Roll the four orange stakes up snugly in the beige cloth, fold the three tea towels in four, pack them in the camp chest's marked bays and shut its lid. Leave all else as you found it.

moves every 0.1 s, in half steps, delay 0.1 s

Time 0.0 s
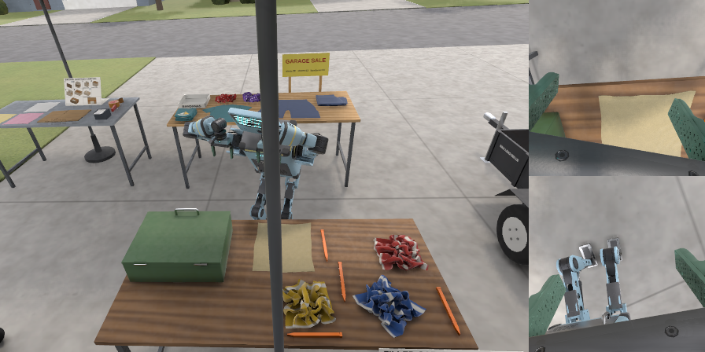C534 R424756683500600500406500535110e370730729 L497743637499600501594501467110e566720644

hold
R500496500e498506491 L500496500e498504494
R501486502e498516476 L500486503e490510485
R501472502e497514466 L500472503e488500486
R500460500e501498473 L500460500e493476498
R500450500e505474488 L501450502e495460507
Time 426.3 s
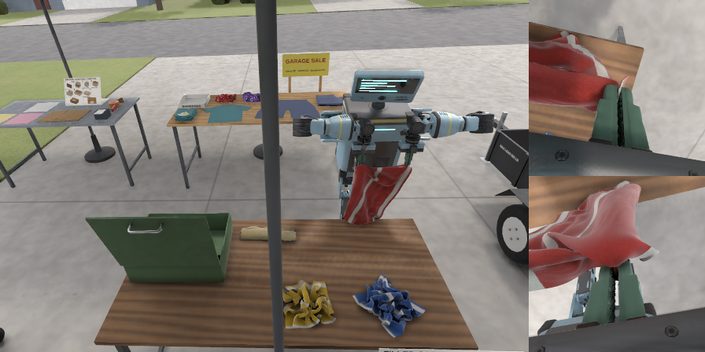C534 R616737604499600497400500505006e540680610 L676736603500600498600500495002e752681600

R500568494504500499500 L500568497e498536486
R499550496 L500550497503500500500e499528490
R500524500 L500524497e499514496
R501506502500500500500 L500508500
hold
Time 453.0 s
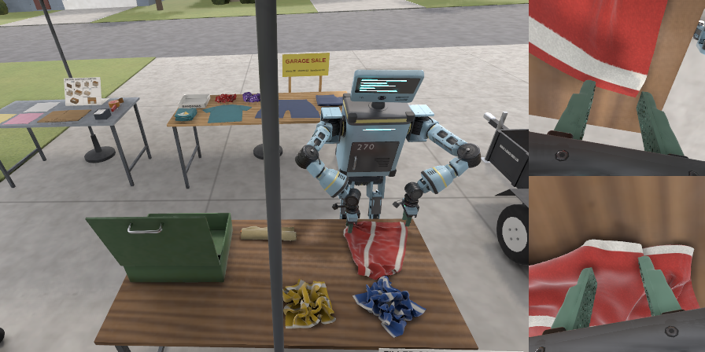C534 R598812566500600501505499600043e546715601 L681813580500600500505500600043e744716591

R498524486 L500516500
R498518491 L500512500
R499510496
L500502500
R500500500499500498500
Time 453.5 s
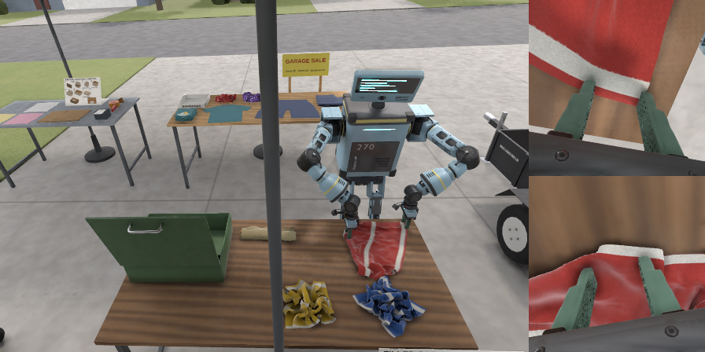C534 R598817564500600500505500600043e547718601 L681817580500600500505500600043e743718591

hold
hold
hold
R500502500 L500504500
R500506500 L500506500
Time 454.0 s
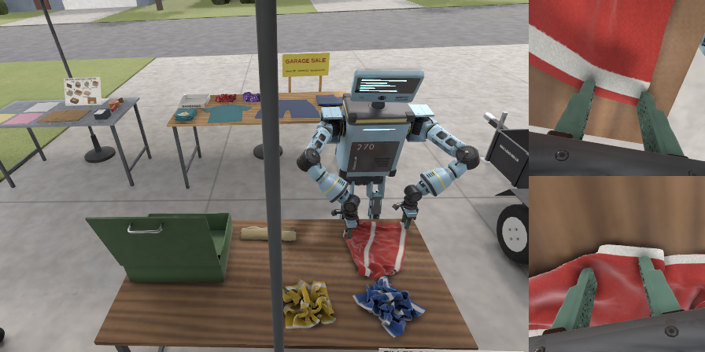C534 R598817564500600500505500600043e547718601 L681817580500600500505500600043e743718591

R500508500 L500508500
R500508500 L500508500
R500508500 L500508500
R500498500 L500500500
hold
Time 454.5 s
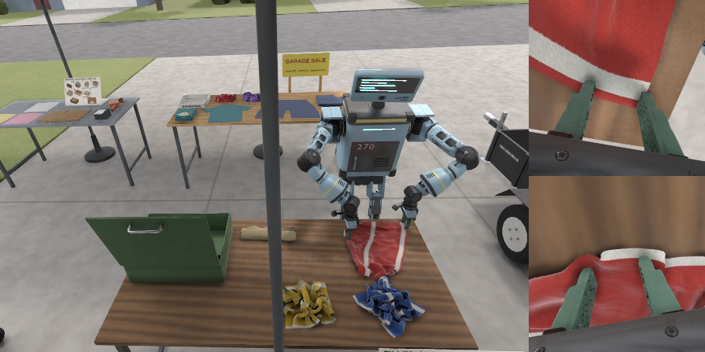C534 R598818564500600500505500600043e547719601 L681818580500600500505500600043e743719591

hold
hold
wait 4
R500502500 L500502500
R500504500
R500506500 L500504500
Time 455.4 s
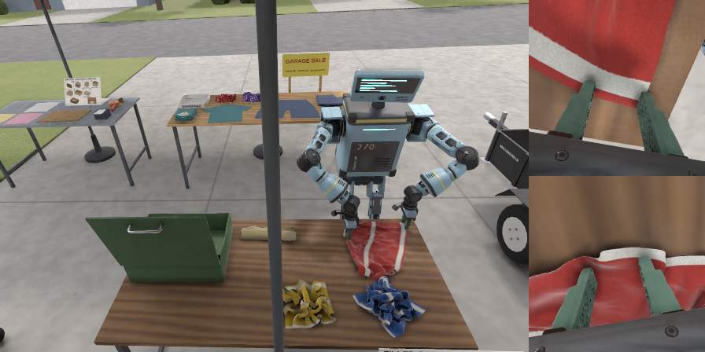C534 R598818564500600500505500600043e547719601 L681818580500600500505500600043e743719591

R499506498
R499506490
R499506477
R497504463
R495504451
